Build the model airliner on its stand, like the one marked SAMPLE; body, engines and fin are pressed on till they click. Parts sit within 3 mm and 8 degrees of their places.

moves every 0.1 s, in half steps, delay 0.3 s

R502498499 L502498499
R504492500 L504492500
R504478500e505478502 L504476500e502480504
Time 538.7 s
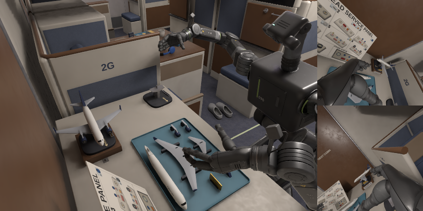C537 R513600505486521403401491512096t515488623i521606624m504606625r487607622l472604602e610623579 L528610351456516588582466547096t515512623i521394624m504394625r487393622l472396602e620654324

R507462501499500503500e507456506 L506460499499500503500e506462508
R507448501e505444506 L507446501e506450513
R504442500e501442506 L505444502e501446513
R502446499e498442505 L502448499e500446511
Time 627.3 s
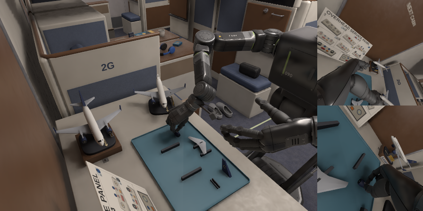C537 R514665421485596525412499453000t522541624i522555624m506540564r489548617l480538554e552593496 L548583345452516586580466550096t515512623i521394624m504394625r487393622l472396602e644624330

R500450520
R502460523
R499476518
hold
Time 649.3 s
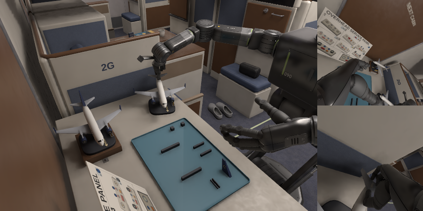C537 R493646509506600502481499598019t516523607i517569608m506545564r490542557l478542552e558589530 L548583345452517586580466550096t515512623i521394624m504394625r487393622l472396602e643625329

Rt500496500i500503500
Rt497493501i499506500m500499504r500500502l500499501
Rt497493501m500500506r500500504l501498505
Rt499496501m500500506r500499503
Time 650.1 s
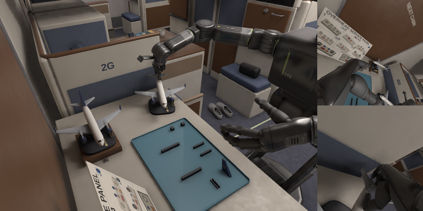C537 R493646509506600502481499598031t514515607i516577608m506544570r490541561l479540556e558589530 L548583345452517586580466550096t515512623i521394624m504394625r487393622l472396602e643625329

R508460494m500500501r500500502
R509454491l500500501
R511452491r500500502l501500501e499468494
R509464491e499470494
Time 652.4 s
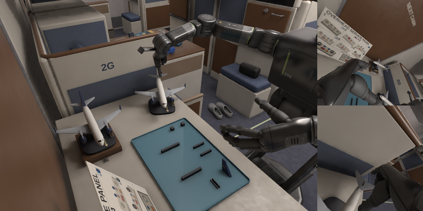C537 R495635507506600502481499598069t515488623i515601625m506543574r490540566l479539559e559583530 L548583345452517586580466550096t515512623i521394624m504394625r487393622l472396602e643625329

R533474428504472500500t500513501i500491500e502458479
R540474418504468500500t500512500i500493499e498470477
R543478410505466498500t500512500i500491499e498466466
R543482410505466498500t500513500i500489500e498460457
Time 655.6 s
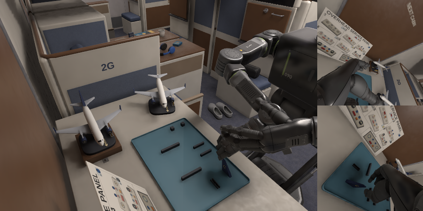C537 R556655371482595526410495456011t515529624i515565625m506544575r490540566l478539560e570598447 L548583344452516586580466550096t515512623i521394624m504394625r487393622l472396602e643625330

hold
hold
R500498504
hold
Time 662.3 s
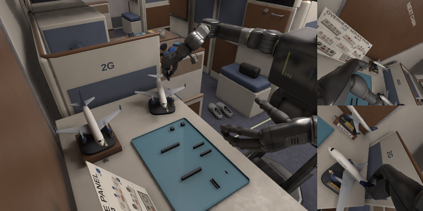C537 R506631489491595529401495485000t515537624i516557625m507545563r490543556l478541551e569592549 L548583345452517586580466550096t515512623i521394624m504394625r487393622l472396602e643625330

R472504570
R480502553501504502500
R492500526
R499496507
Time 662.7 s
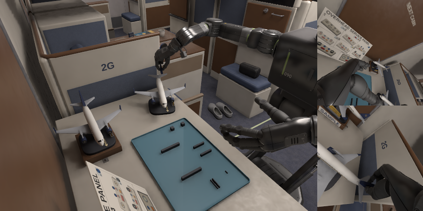C537 R498632509492595530401495490000t515537624i516557625m507545563r490543556l478541551e576593557 L548583345452517586580466550096t515512623i521394624m504394625r487393622l472396602e643625330

hold
hold
R504498498
hold
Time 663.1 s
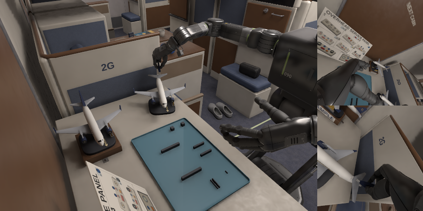C537 R496633514492595530401494491000t515537624i516557625m507545563r490543556l478541551e579594559 L548583345452517586580466550096t515512623i521394624m504394625r487393622l472396602e643625330

R504498498
R505498496
hold
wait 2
R495502485499496503500
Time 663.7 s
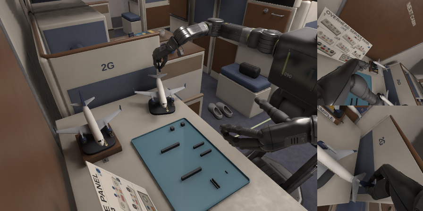C537 R496633514492595530401494491000t515537624i516557625m507545563r490543556l478541551e579594559 L548583345452517586580466550096t515512623i521394624m504394625r487393622l472396602e643625330

R489508472497494503500
R491512476497494503500
R497512488
R503506497
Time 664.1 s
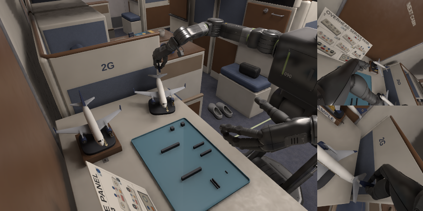C537 R496633512491595530401494490000t515537624i516557625m507545563r490543556l478541551e578594559 L548583345452517586580466550096t515512623i521394624m504394625r487393622l472396602e643625330

hold
hold
R502498499
hold
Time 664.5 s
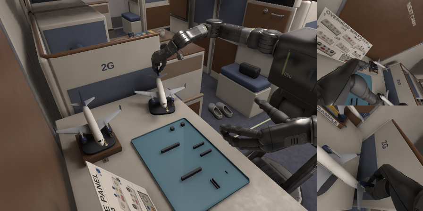C537 R494636509489595528401492487000t515537624i516557625m507545563r490543556l478541551e577595558 L548583345452517586580466550096t515512623i521394624m504394625r487393622l472396602e643625330

hold
R503496501
R501496502
hold
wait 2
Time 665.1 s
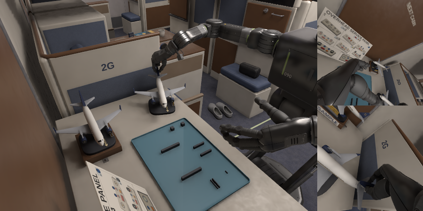C537 R494636509489595528401492487000t515537624i516557625m507545563r490543556l478541551e577595558 L548583345452517586580466550096t515512623i521394624m504394625r487393622l472396602e643625330

R502498499503502501500
R502502499504506500500
R504506498504506498500
R504508498
R503508501
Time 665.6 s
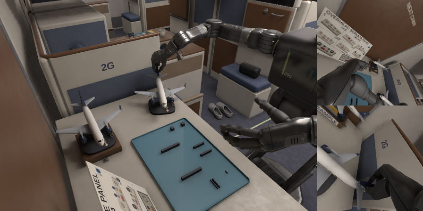C537 R494636509489595529401492488000t515537624i516557625m507545563r490543556l478541551e577595557 L548583345452517586580466550096t515512623i521394624m504394625r487393622l472396602e643625330

R503508501t502512496
R503504501
R502500499
R502498499
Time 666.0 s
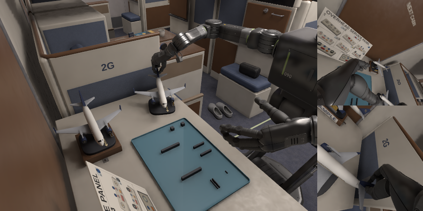C537 R494638509490595530401493490000t515537624i516557625m507545563r490543556l478541551e576595556 L548583345452517586580466550096t515512623i521394624m504394625r487393622l472396602e643625330

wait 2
R502504499t503516494i503484493
R502508499
R503512501t503517493i503483493
R503516501t503517494
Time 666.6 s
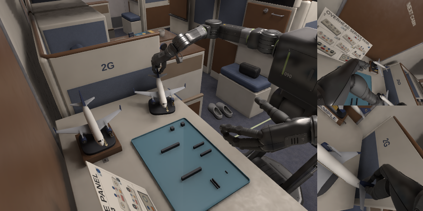C537 R494639509490595530401493490000t515537624i516557625m507545563r490543556l478541551e576595556 L548583345452517586580466550096t515512623i521394624m504394625r487393622l472396602e643625330

hold
hold
R500508500
R500504500
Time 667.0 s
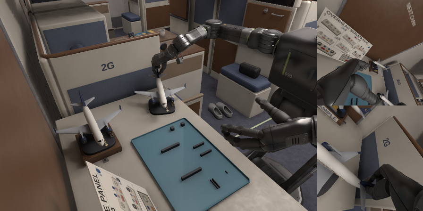C537 R494640509489595530401492490000t514538624i516557625m507545563r490543556l478541551e576596556 L548583345452516586580466550096t515512623i521394624m504394625r487393622l472396602e643625330

R500498500499498498500
R503494501
hold
R502496499
hold
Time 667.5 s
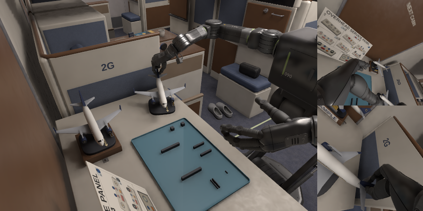C537 R494639509490595530401493490000t515537624i516556625m507545563r490543556l478541551e576595556 L548583345452517586580466550096t515512623i521394624m504394625r487393622l472396602e643625330

hold
R502498499t501509497i501491497
Rt500500499i500499500
R502494499t500499500i500501500
R502486499t500499500i500501500
R503470501t500499500i500502499
R506454499t500498500i499503500
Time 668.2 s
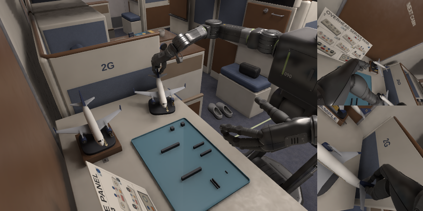C537 R494639509490595530401493490000t515536624i516557625m507545563r490543556l478541551e576595557 L548583345452517586580466550096t515512623i521394624m504394625r487393622l472396602e643625330

R517442499t500491500i499509500m500498503r500499504l500499503
R530436498t500486500i499514500m500498505
R547444496t500483500i500518500m500499508r500498507l501498506
R561456494t500482500i500519500l501499504
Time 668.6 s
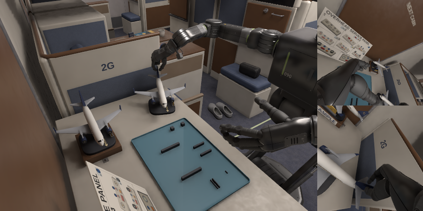C537 R495632509490595530401493490004t515534624i516560625m507545563r490543556l478541551e576594557 L548583345452517586580466550096t515512623i521394624m504394625r487393622l472396602e643625330

R568464495t500485500i500514500m499501505r500500503
R568466495i500508500m499500503r500500502l500500502
R560472497r500500502
R547478496m500500501l500500502
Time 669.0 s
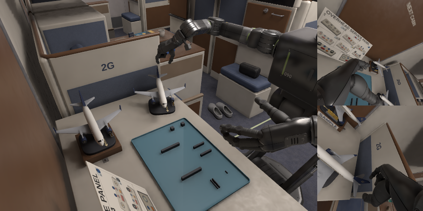C537 R505622508490595530401493490034t515513624i515582625m507543571r490541563l479539557e579592559 L548583345452517586580466550096t515512623i521394624m504394625r487393622l472396602e643625330

R527488497r500500502
hold
hold
hold
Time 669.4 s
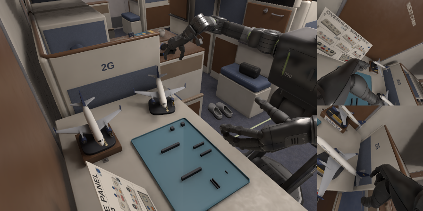C537 R516617507490595530401493490043t515507624i515586625m506543574r490541565l478539559e583592563 L548583345452517586580466550096t515512623i521394624m504394625r487393622l472396602e643625330

hold
hold
hold
hold
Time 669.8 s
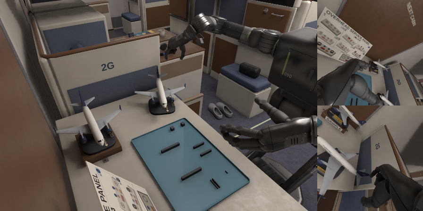C537 R516617507490595530401493490043t515507624i515586625m506543574r490541566l478539559e583592562 L548583345452517586580466550096t515512623i521394624m504394625r487393622l472396602e643625330

hold
hold
hold
hold
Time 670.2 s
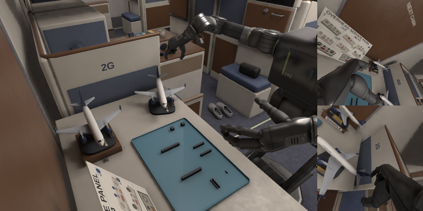C537 R516617507490595530401493490043t515507624i515586625m506543574r490541566l478539559e583592562 L548583345452517586580466550096t515512623i521394624m504394625r487393622l472396602e643625330

hold
hold
hold
hold
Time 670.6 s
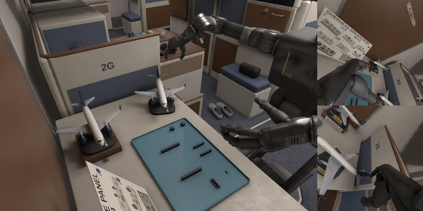C537 R516617507490595530401493490043t515507624i515586625m506543574r490541566l478539559e582592562 L548583345452517586580466550096t515512623i521394624m504394625r487393622l472396602e643625330

done
